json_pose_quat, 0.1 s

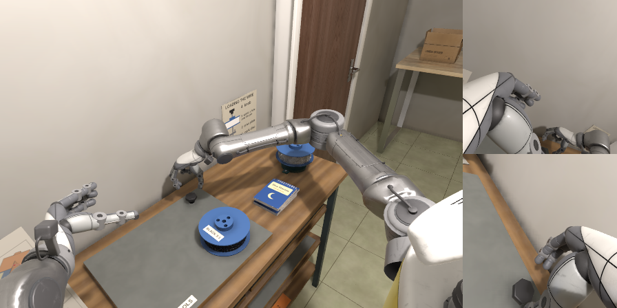R 743 -342 961, 0 0 -100, 96 26 0, 61, tips 12 12 134, 26 89 135, 7 89 135, -11 43 72. L 645 36 1234, -13 -96 -26, -99 13 0, 104, tips 9 10 133, 25 -112 135, 7 -113 135, -11 -113 131. Base. Camera 244 308 1599, 38 -75 -54, -90 -42 -4
{"right": {"position": [0.743, -0.342, 0.961], "rotation": [0.001, 0.607, 0.795, -0.002], "gripper": 0.061, "thumb": [0.012, 0.012, 0.134], "index": [0.026, 0.089, 0.135], "middle": [0.007, 0.089, 0.135], "ring": [-0.011, 0.043, 0.072]}, "left": {"position": [0.645, 0.036, 1.234], "rotation": [0.458, 0.522, -0.597, 0.402], "gripper": 0.104, "thumb": [0.009, 0.010, 0.133], "index": [0.025, -0.112, 0.135], "middle": [0.007, -0.113, 0.135], "ring": [-0.011, -0.113, 0.131]}, "base": [0.000, 0.000, 0.000]}

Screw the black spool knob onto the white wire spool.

{"right": {"position": [0.743, -0.342, 0.958], "rotation": [0.000, 0.607, 0.794, -0.001], "index": [0.026, 0.088, 0.135]}, "left": {"position": [0.645, 0.035, 1.234]}}
